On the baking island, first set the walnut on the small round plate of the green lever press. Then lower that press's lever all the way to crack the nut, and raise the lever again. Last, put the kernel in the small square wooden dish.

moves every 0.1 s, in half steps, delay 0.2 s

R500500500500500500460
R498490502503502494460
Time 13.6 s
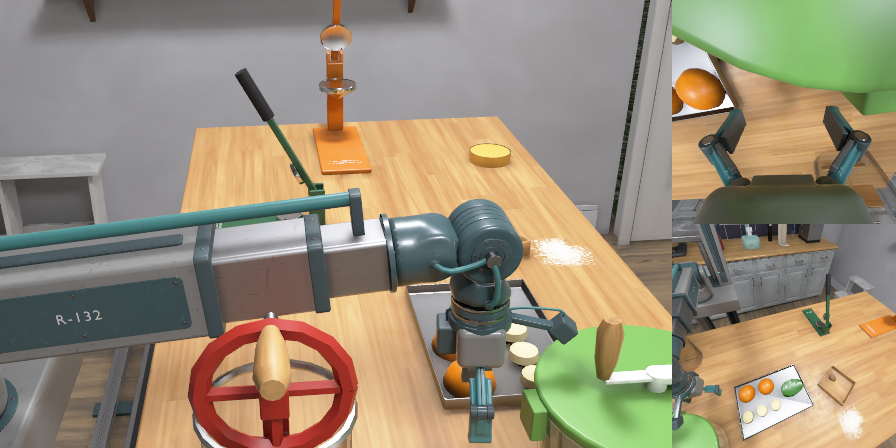C526 R537655439504600502493503400096e510600436

R493476505506506487460
R490452517510512471460
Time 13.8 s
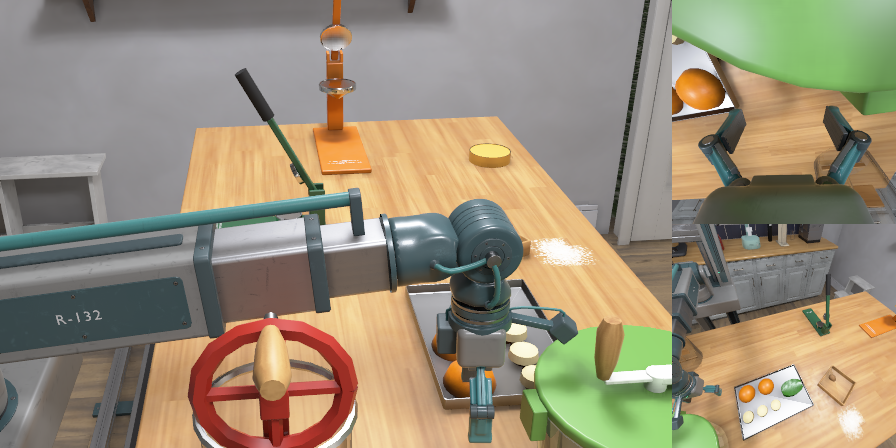C526 R537655439504600502493503400096e511600436

R488428531515516454460
R491414561517516438471
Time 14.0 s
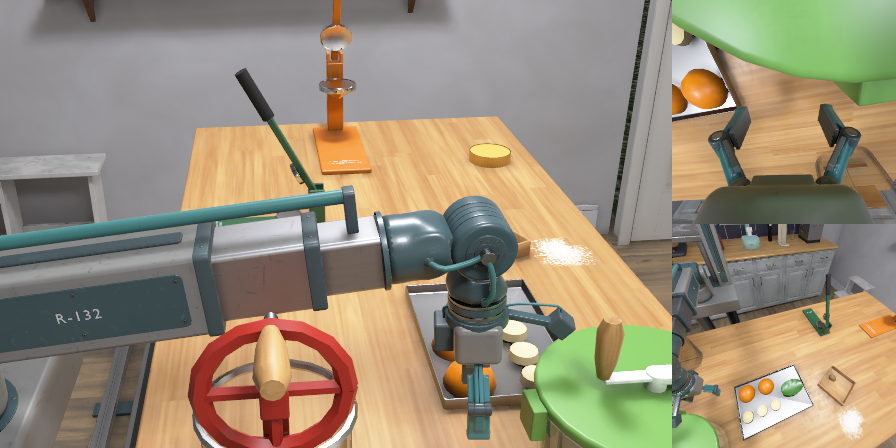C526 R537653439507600504491505401079e509599435

R495410596517512426500
R500422629513504425500
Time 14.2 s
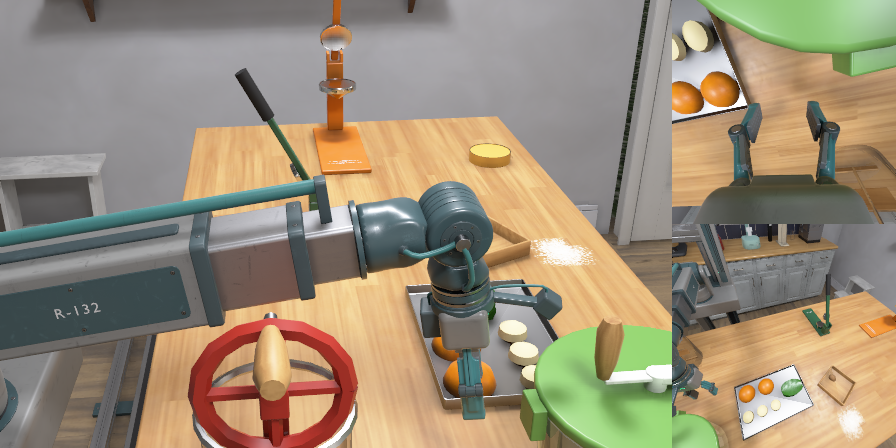C526 R536647442520598507487510401051e502596436

R505438654508496430500
R507460667502486440500
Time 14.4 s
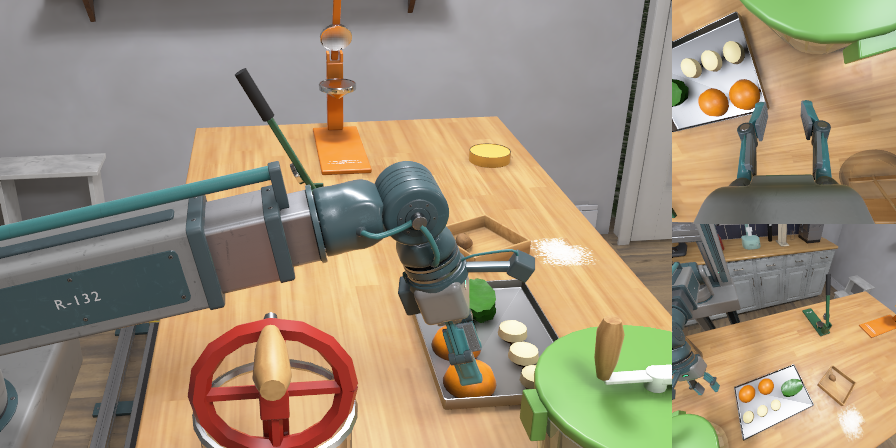C526 R536638452544589510487518402044e486593443

R508476673499480449500
R508486675494476455500
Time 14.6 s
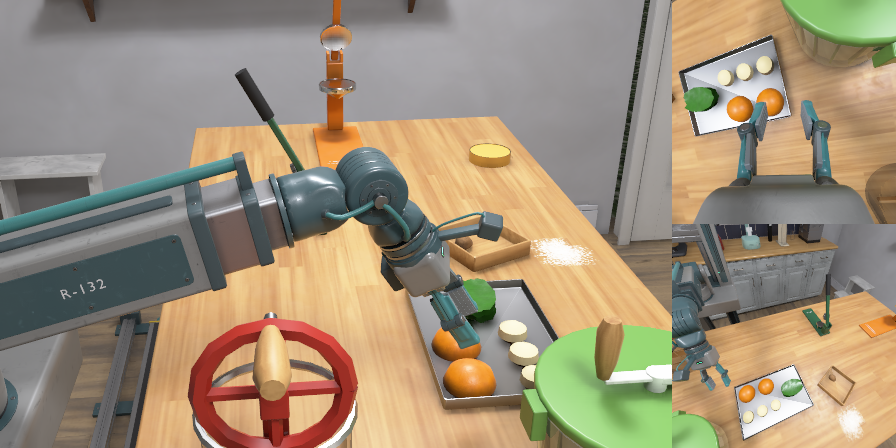C526 R536635462556582512491520402044e482593447

R505492676491474460500
R507494677487472464500
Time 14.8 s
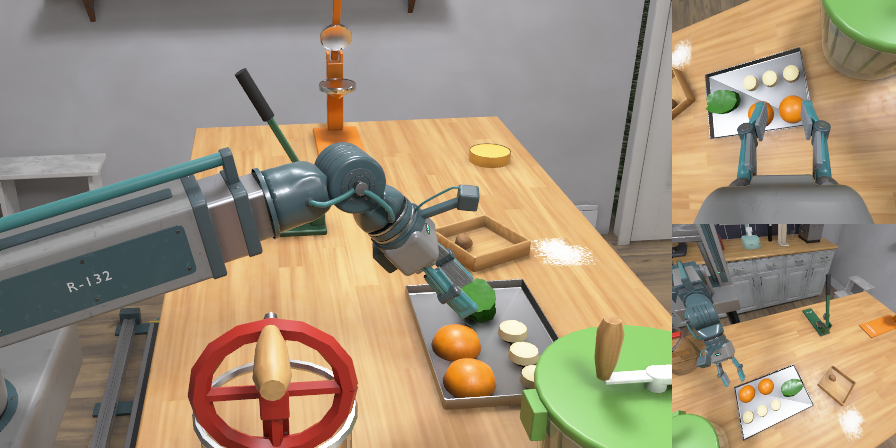C526 R537633475566574514499520402044e477595456

R507498677484472469500
R509502677481472475500
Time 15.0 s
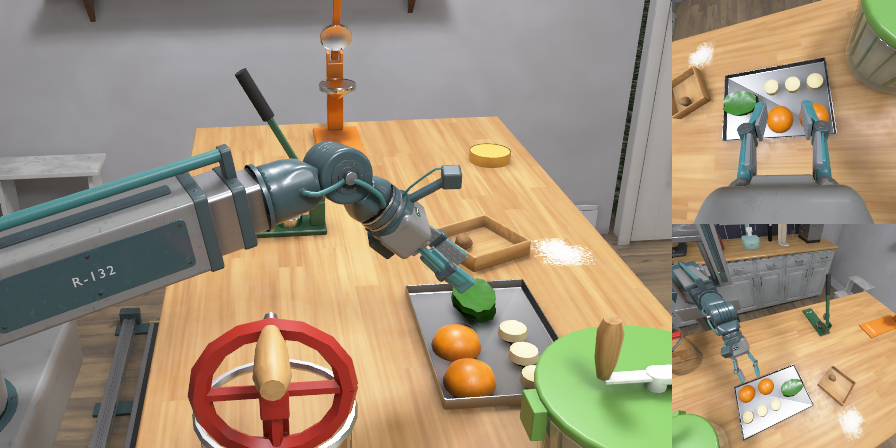C526 R538633489572567517507517402044e474598466

R509504677480474481500
R508508675484476488500
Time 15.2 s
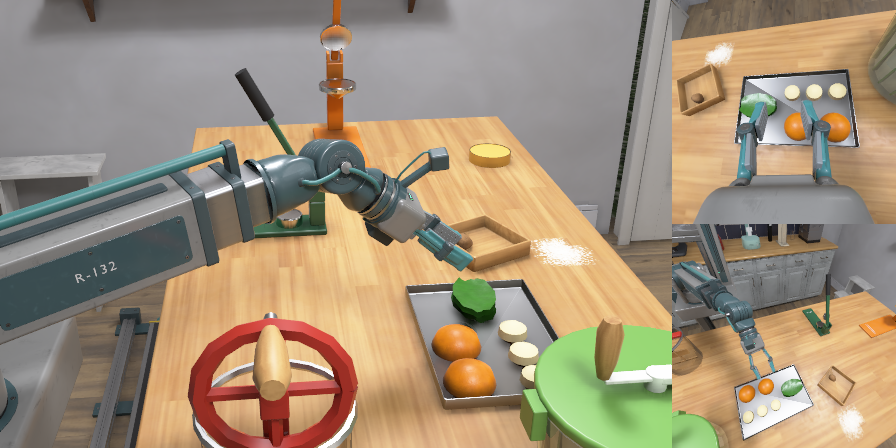C526 R538632506577561520518509402044e474601481

R506510675487478494500
R502514674490480499500
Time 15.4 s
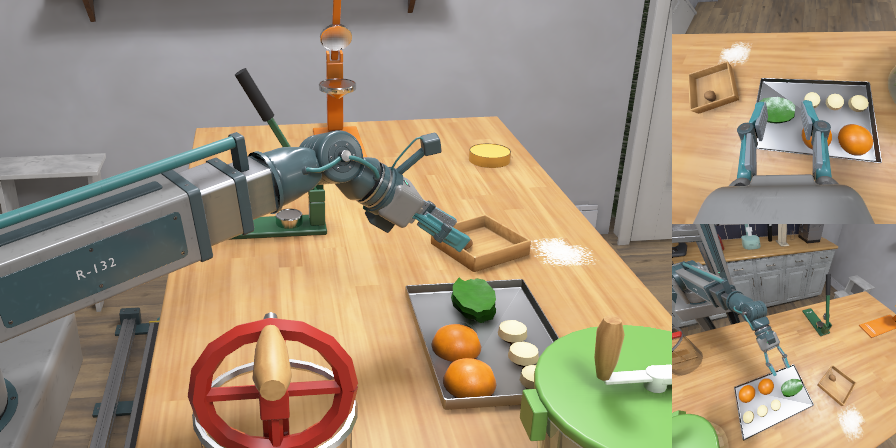C526 R539633516578559521523504403044e474602487

R500518674494482501500
R502526672497484504500
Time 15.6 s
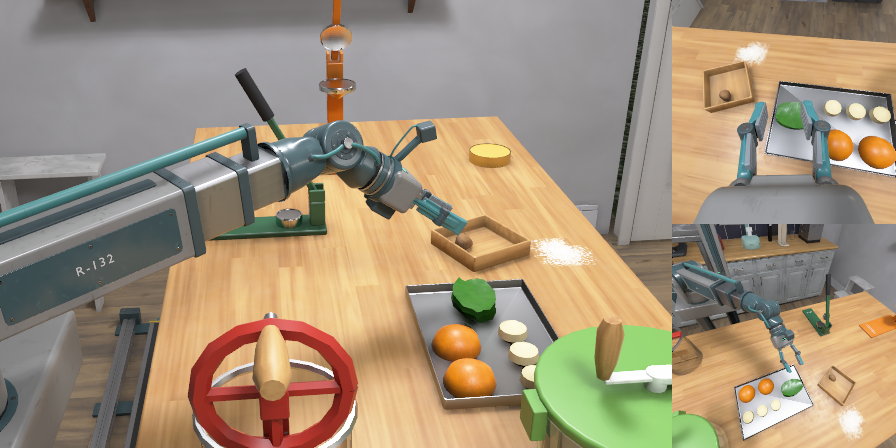C526 R540634530578558523529500404044e476602498

R505534668499486506500
R511544651501488506500
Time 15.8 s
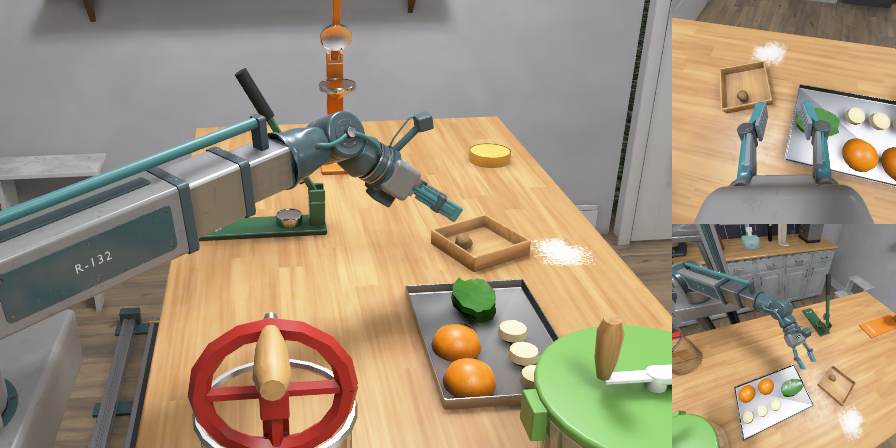C526 R540635547576559527534498406044e479603515

R518554628501490504500
R523556592501492504500
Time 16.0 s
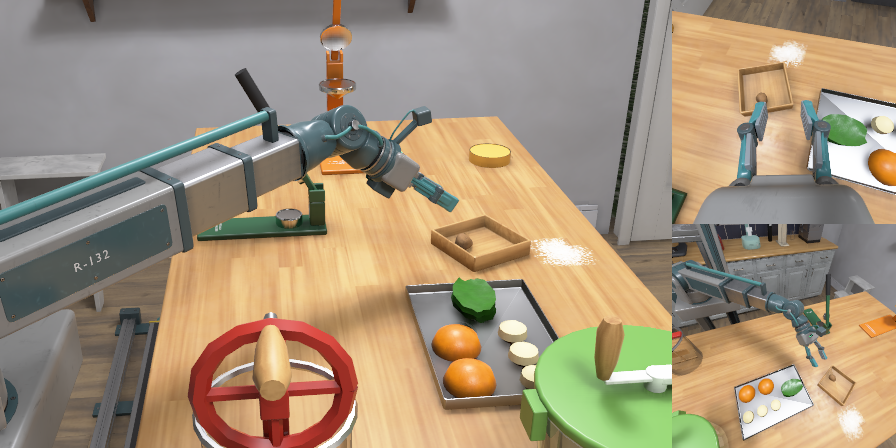C526 R541639560574561529537499407044e481605526

R524550560
R518536531
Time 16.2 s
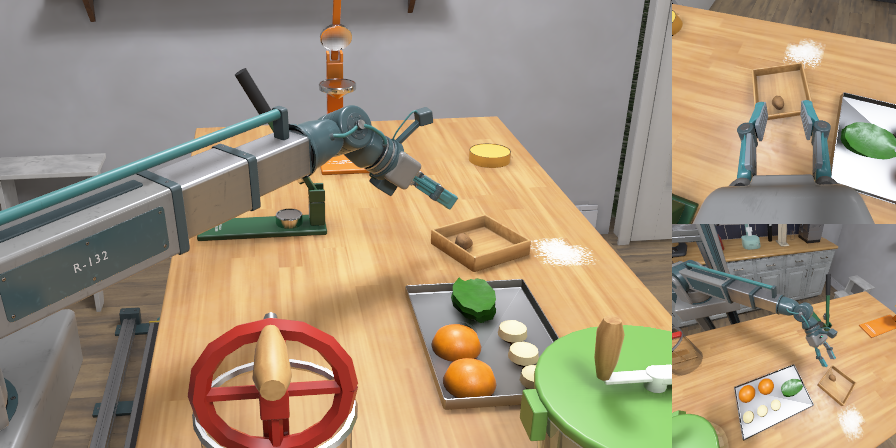C526 R542642567573561530539499408044e483607530

R510520514
hold
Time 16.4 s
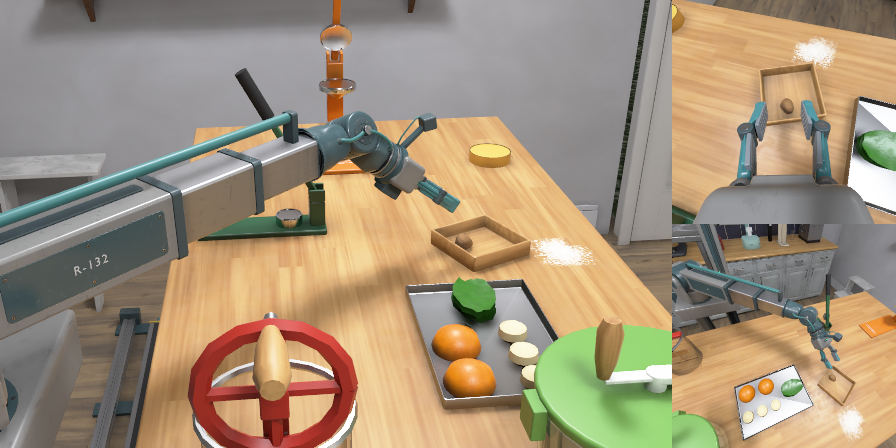C526 R544647573572562532540500408044e486612536

hold
hold
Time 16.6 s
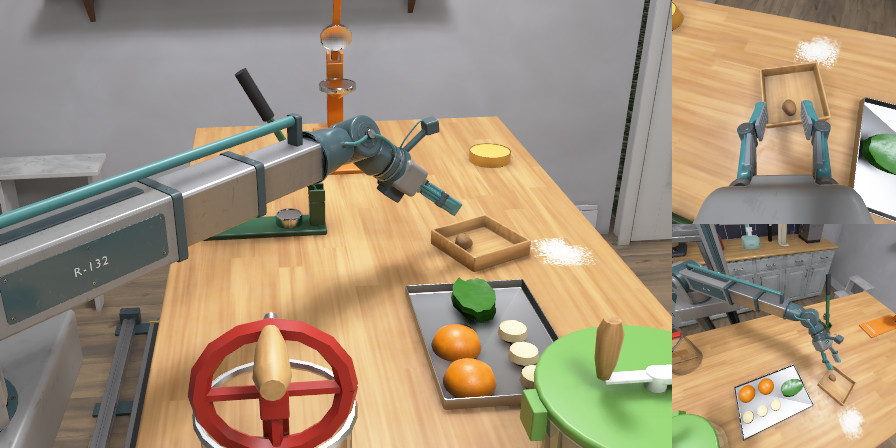C526 R545648573572562532540500409044e487613536

R502502500
R508514501
R518528503
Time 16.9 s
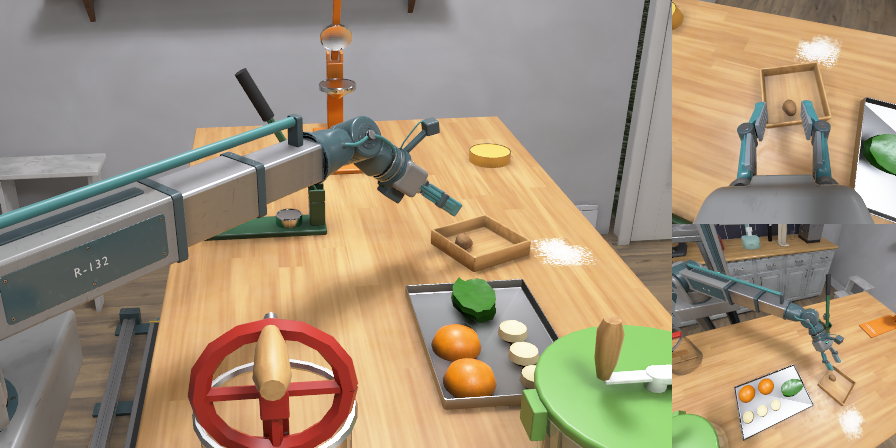C526 R545648573572562532540500409044e487613536

R530548504
R538560505
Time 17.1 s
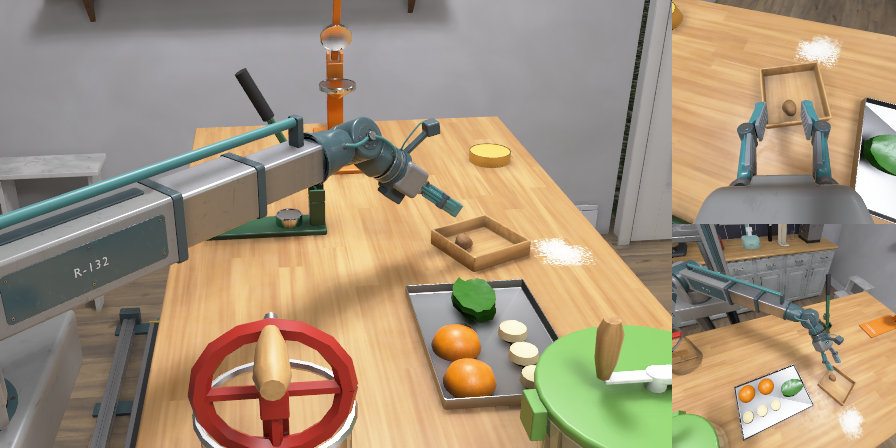C526 R546649573572562532540500409044e488614537

R538564505
R534562505
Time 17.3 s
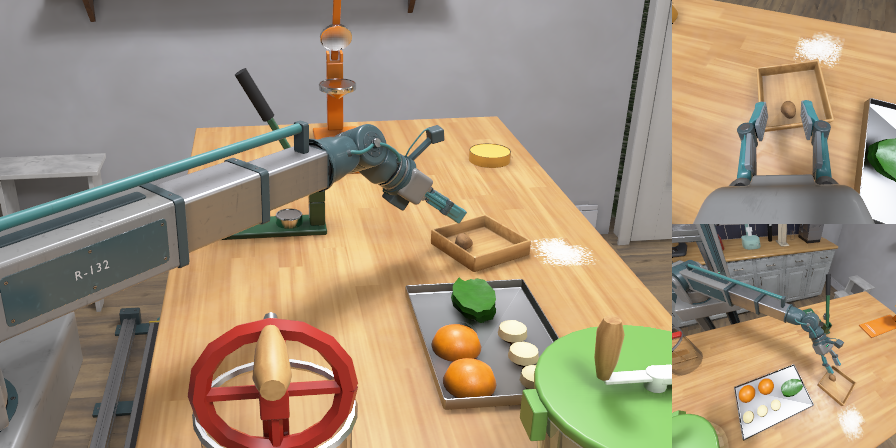C526 R548652573572562532540500409044e489616537

R525552506
R520544505
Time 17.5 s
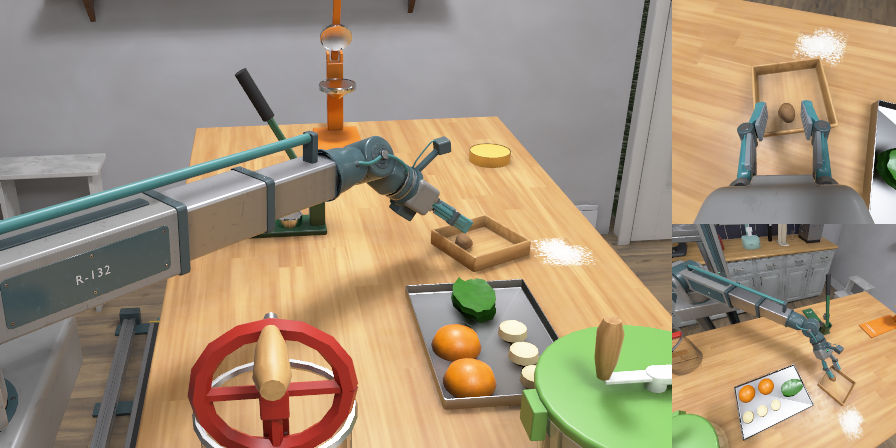C526 R552659574572562532540500409044e493622538

R514536504
R512530504
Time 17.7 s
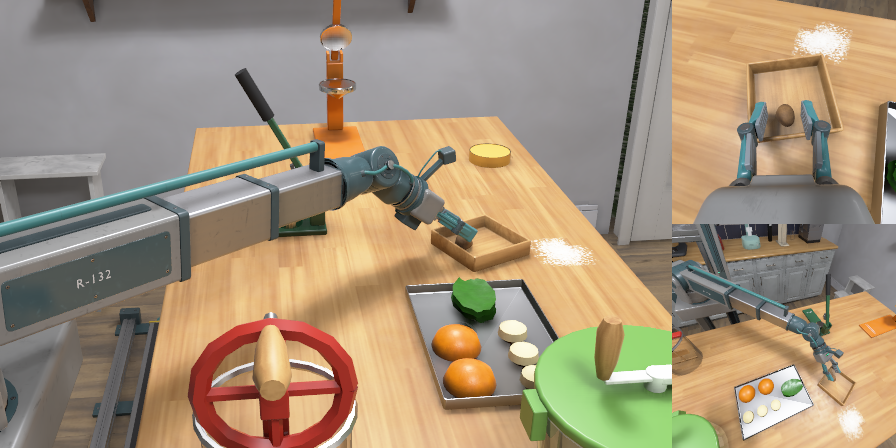C526 R553662574572562532540500409044e494624538

R508522503
hold
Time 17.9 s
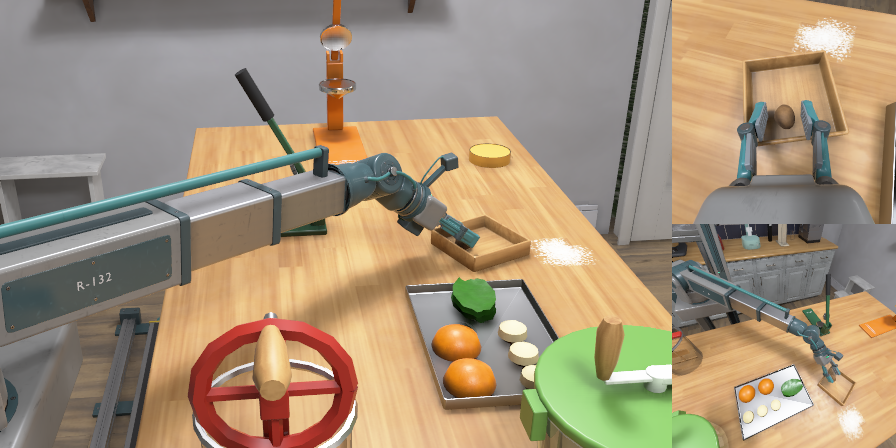C526 R554665575572562532540500409044e496627539

hold
R500500500500500500480
